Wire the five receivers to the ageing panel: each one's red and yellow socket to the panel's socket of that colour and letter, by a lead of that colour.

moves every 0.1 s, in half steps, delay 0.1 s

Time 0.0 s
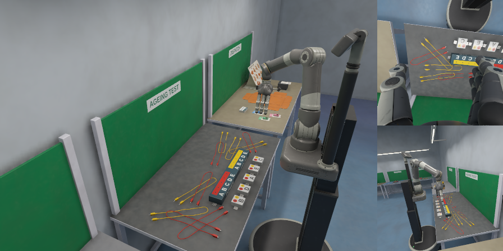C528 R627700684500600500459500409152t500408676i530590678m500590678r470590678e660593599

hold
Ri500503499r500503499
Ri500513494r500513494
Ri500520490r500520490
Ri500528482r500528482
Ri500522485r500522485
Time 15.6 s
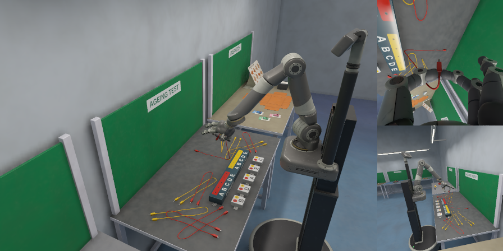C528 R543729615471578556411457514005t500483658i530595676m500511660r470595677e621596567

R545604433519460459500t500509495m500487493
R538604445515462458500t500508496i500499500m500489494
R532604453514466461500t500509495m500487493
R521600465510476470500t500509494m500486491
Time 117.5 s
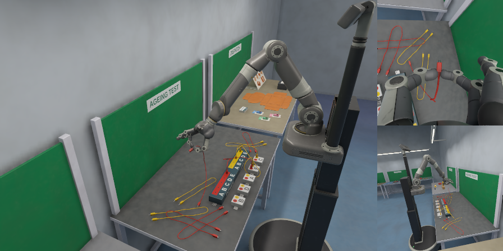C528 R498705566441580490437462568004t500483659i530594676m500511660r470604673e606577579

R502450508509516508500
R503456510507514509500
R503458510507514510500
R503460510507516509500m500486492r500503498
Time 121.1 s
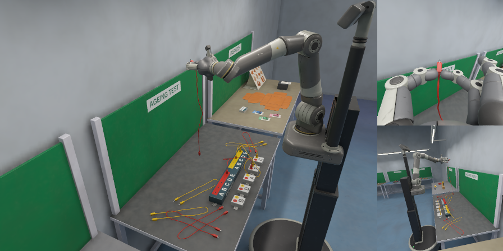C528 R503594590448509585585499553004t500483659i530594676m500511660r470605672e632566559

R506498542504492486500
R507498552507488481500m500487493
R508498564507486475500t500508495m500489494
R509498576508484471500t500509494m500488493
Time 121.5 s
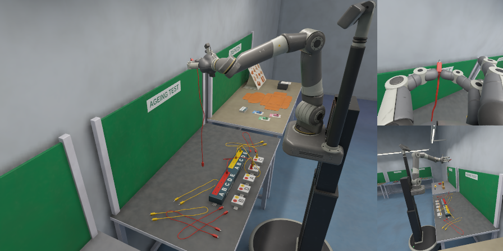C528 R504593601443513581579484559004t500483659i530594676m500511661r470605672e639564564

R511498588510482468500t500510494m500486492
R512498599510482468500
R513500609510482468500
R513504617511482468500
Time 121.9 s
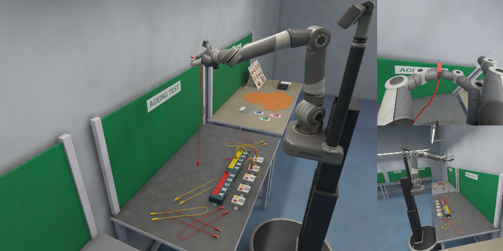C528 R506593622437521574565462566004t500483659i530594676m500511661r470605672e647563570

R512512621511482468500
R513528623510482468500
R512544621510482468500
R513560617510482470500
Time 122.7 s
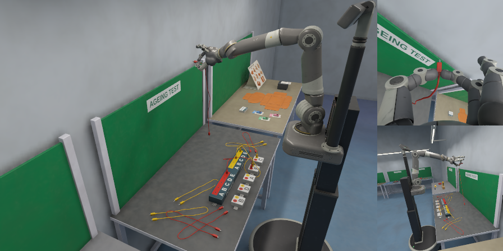C528 R510613668433539563525432568004t500483659i530594676m500511661r470605672e639564575

R507554554505490482500
R507552546506490484500m500487493
R509550537506492484500t500511493m500485492
R509550533504492484500
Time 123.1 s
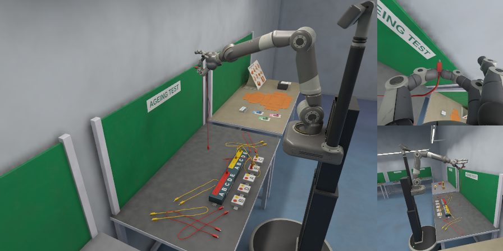C528 R512625679434545561511426567004t500483659i530594676m500511661r470605672e633566580

R511560530507488479500t500508495m500489494
R517580529509486474500t500507496m500491495
R521592515510484470500
R523596491510482468500t500507495m500490494
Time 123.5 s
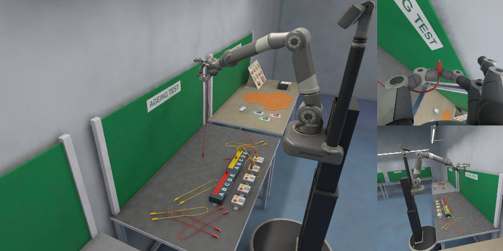C528 R515642684438553557491422562004t500483659i530594676m500511661r470605672e631568588

R525594470510482468500t500508495m500489494
R527592449510482468500t500509494m500487492
R526588430510484468500t500510494m500486492
R525586420510484470500t500510493m500485491e487498468
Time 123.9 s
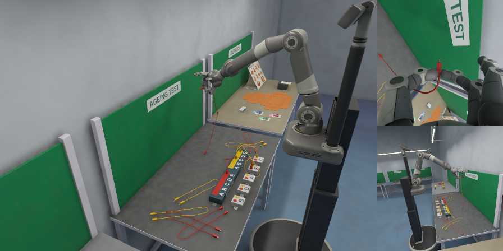C528 R521662674444563554464423553004t500483659i530594676m500511661r470605672e627568586

R525584414510484470500e491498476
R530590408511484468500t500510494e488500479
R529596404511484468500m500486492
R528596402510484468500
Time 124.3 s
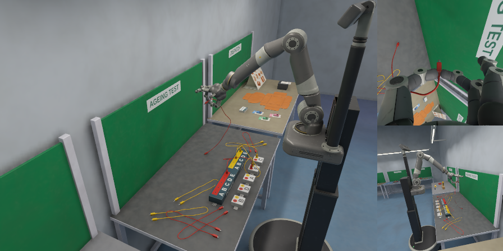C528 R527682654453570553441430540004t500483659i530594676m500511661r470605672e625568580

R528596402509484466500
R528596402511482466500t500509494m500487492
R528596402511482468500t500508495m500489494
R528596402510484468500t500506496i500499501m500491495
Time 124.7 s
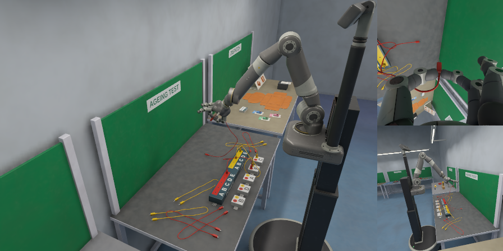C528 R534703633463576554421444525004t500483659i530594676m500511661r470605672e616572576

R528596401509484466500m500493496
R528594402509482466500
R527594405510482468500i500500499
R526594409511482468500t500505497i500501499
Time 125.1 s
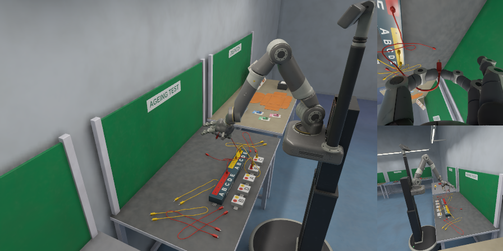C528 R540724612475579556407464510004t500483659i530593677m500511661r470605672e601580568

R524594418511484468500
R519594428510484468500
R515594437508484471500
R515594450507486475500
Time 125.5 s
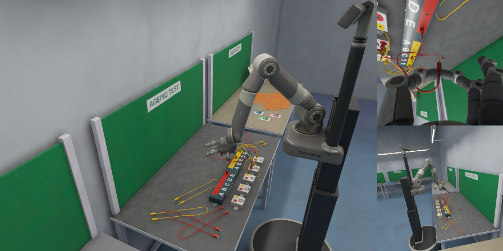C528 R545745595487578561401487496004t500483659i530594676m500511661r470605672e584596558

R512594461505490480500
R508590471502492487500t500506496m500491495
R505580482500496494500t500507496m500490494
R504564491499498498500t500508495m500488493
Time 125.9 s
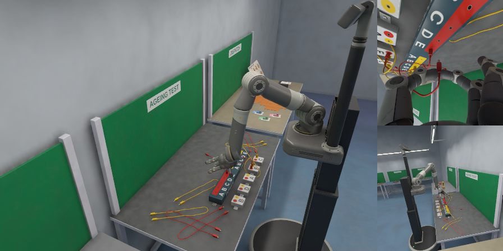C528 R547764589492578563401498490004t500483659i530594676m500511661r470605672e573614552

R501548498m500487492
R500532500t500509494m500486491
R501518502t500510494m500485491
Rt500507496i500499500m500489494
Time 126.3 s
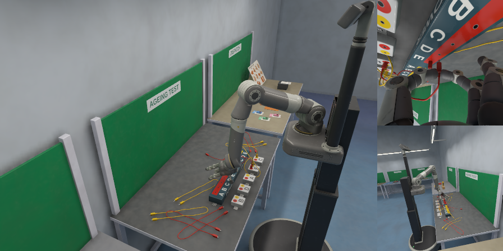C528 R547772588492578563401498489004t500483659i530594676m500511661r470605672e570621550

R500500500t500505497m500492496
hold
Ri500501500
R500502500
R499510498501504504500e499514482
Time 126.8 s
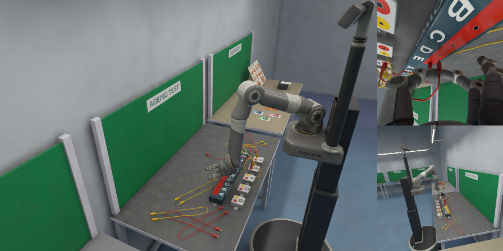C528 R547773588492578562401498489004t500483659i530594676m500511661r470605672e570621551

R501516498504506505500e497520476
R501512498t500506497m500491495
R500508500t500505497m500492496
R501506502
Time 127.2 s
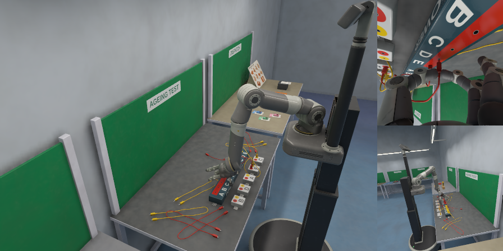C528 R547775588492577564400496492004t500483659i530595676m500511661r470605672e569625547

R500506500
Rm500492495
R500504500
hold
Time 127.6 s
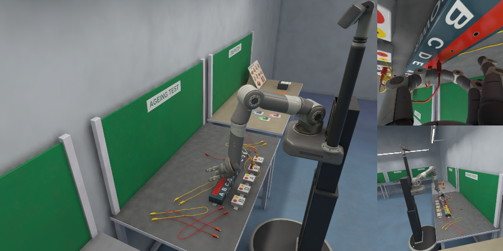C528 R547776588492577564400496492004t500483659i530594676m500511661r470605672e569626547

Rt500506497m500491495
Rt500507496m500490494
Rm500488493
R501504502498500501500t500510494i500502499m500484490r500504497
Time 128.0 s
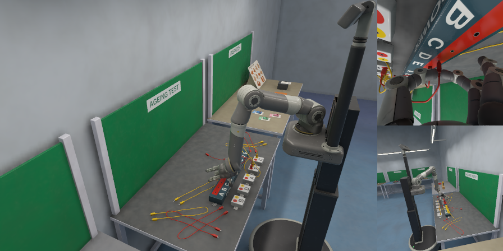C528 R547776588492577564400496492004t500483658i530594676m500511661r470605672e569626547

R501504502496502501500t500514491m500477485
R501506504492502502500t500515490i500501500m500476483
R501504504479500500500t500516490r500504498
R501504504468500499500i500499501
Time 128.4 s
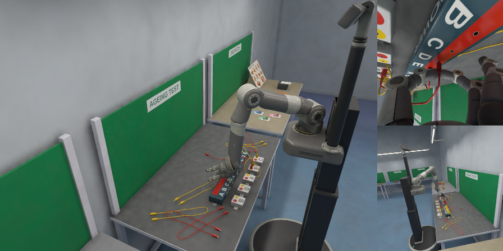C528 R548777588492581558400495493004t500484658i530596676m500511661r470604673e569623552

R500502506464500498500
R499502504462498498500
R501502502462498498500i500499500r500498501
R501504502462498496500
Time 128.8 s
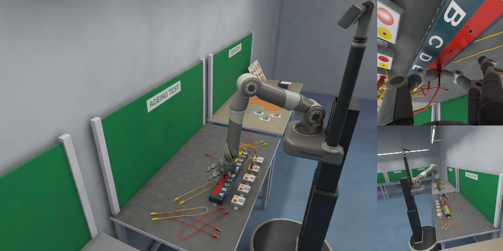C528 R548777588493594535400495493004t500484659i530595676m500511661r470607670e570615569

R501504504463498496500
R499504504468498499500r500497502
R499504502479500500500
R499504498492500500500
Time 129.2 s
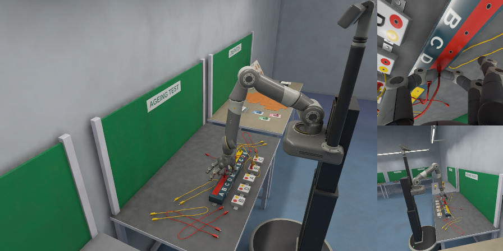C528 R548777589494599514400495493004t500484659i530594676m500511661r470604673e573612587

R499504498
Rr500501499
hold
Rt500519487m500471478r500501499
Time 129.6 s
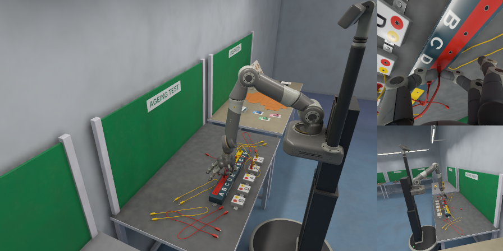C528 R548777589494599514400495493004t500484659i530594676m500511661r470603673e574612587

R500506500t500521486m500468475r500498501
R499510498t500522485m500467474r500497502
R499512498r500496502
R498514501r500498501
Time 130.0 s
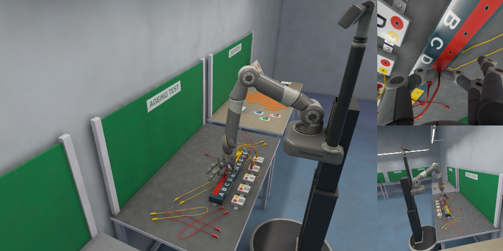C528 R548777588494599514400495493004t500484658i530594676m500511661r470601674e573612587

R498516501
R498518501r500499500
R498516501
R500514500
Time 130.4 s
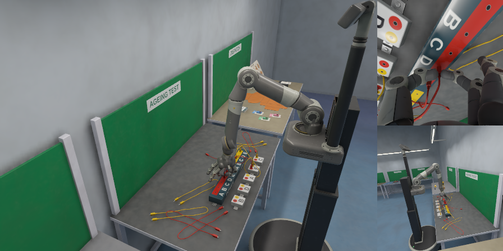C528 R548778588494599514400495493004t500484658i530594676m500511661r470599675e573614586

Rr500497501
hold
Rm500467475r500496501
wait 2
R500510500
R500506500t500515491m500476485
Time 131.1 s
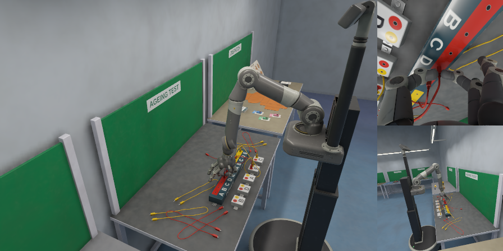C528 R548778588494599514400495493004t500484658i530594676m500511661r470594676e573614586

R500502500t500504498m500494497
R500500500t500499500m500501500
R500498500t500497500m500502500
R500492500t500496500m500504500
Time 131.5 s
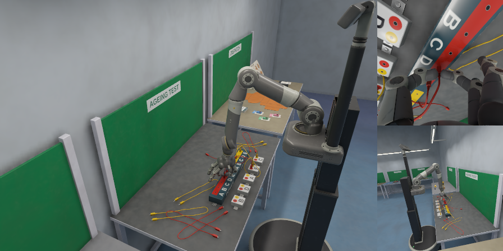C528 R548778588494599513400495493005t500483658i530594676m500511661r470594676e573613587

R501478498t500493500i500506497m500508500r500506498
R505458496t500496500i500516491r500518491
R513436496i500517491r500520489
R524418497i500516490r500518488
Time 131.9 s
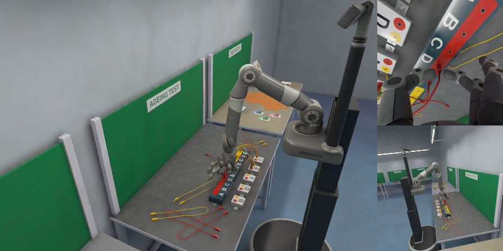C528 R548771588494599513400495493017t500478658i530603672m500518661r470605671e578605589

R541404499i500514491r500514490
R546408501500502500500i500513490r500510492
R529444506502506499500r500507494
R506476515503514503500i500504496
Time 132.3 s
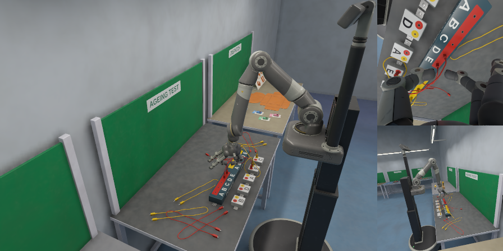C528 R556752588493599514400493494019t500478658i530622660m500519661r470622660e592590591

R491484526506524507500i500505496
R488480539510534512500i500503497e507484459
R489484549513544517500i500505496
R486490554512548521500i500502498
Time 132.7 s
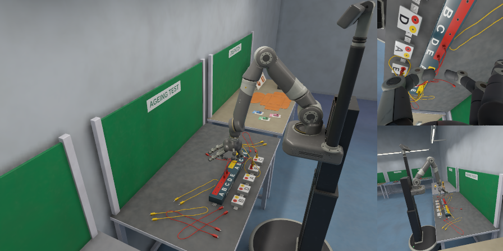C528 R555748595489597521402486515019t500478658i530623658m500519661r470624657e594587583

R482496553512548521500
R485500550510546522500e483512447
R487500549510542522500e482514468
R489500547509540523500e485512500
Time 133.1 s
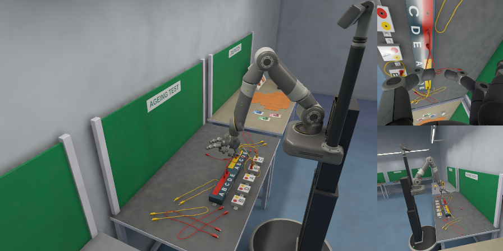C528 R551747607484593533417469546019t500478658i530625657m500519661r470624657e591589574

R486500552507542525500e487514518
R484502554508544527500e487516527
R484502559507548531500
R484500559504548534500
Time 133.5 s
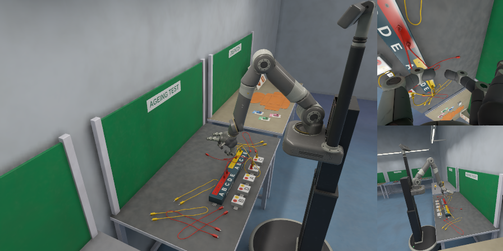C528 R548747618479587544443452567019t500478658i530625657m500519661r470624657e588592580

R484500559502546535500
R486502558502546537500
R484502559500544537500
R484500561497542540500
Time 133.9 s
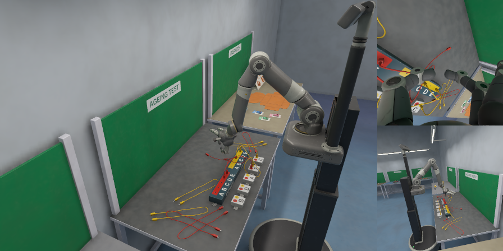C528 R544747632474580554485442580019t500478658i530625657m500519661r470624657e585596588

R484502561496542543500
R486504560494542543500
R484512559492540544500
R484530559490538546500
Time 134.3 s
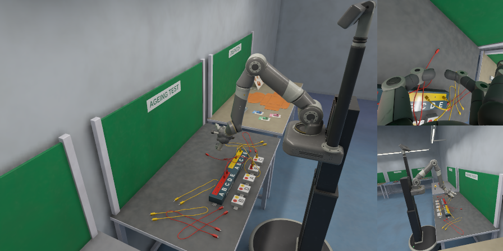C528 R540748645468574560529448580019t500478658i530625657m500519661r470624657e585602600

R486550558489536547500e494566589
R487574558487534548500
R490590551487528543500
R492600538489522534500
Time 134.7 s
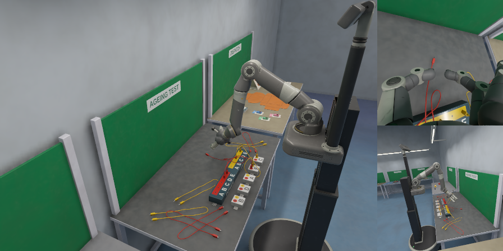C528 R537760658461567563564471571019t500478658i530625657m500519661r470624657e582620619

R494598523492514523500
R499586511498506513500
R501568504500502506500
R502546499
